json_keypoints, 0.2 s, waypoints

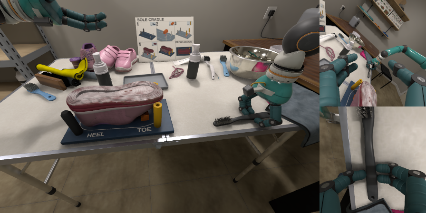R 434 -335 -1, 0 -1 -100, 99 12 0, 18, tips 0 -21 129, 12 13 130, -12 15 130. L 594 112 274, 5 -100 -3, -76 -6 65, 64, tips 0 41 145, 12 -39 146, -12 -40 147. Base. Head -6 41. Camera 189 -9 294, 75 -8 -66, -10 -99 0
{"right": {"points": [434.1, -334.5, 118.7, 415.6, -337.4, -1.3, 453.0, -333.1, -1.3], "thumb": [0.0, -20.7, 128.9], "index": [11.5, 12.9, 130.0], "middle": [-11.5, 15.3, 130.1]}, "left": {"points": [588.7, 231.4, 278.6, 562.6, 109.2, 301.6, 626.1, 114.1, 247.3], "thumb": [0.0, 41.1, 145.2], "index": [11.5, -39.5, 146.3], "middle": [-11.5, -39.8, 146.7]}, "base": [0.0, 0.0, 0.000], "head": [-0.104, 0.721]}

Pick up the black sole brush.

{"right": {"points": [433.3, -334.4, 117.7, 423.1, -336.4, -2.2, 443.3, -334.0, -2.3], "thumb": [0.0, -10.6, 124.9], "index": [11.5, 8.9, 127.0], "middle": [-11.5, 9.3, 127.1]}, "left": {"points": [588.6, 231.1, 278.6, 562.3, 108.9, 301.7, 626.1, 113.8, 247.1], "thumb": [0.0, 41.8, 144.9], "index": [11.5, -39.8, 146.3], "middle": [-11.5, -39.7, 146.8]}}
